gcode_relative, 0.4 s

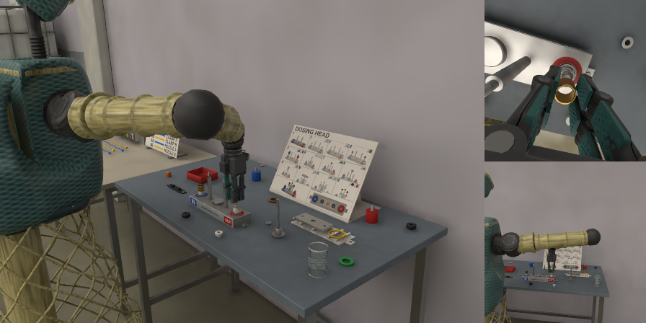R 495 -425 107, -1 0 -100, -6 -100 0, 22. Base. Camera -377 -1515 668, 61 73 -30, 76 -65 -4

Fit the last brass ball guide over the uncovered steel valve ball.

G91 G1 X0.5 Y1.3 Z0.3 A0.0 B0.0 C0.0 S19.3
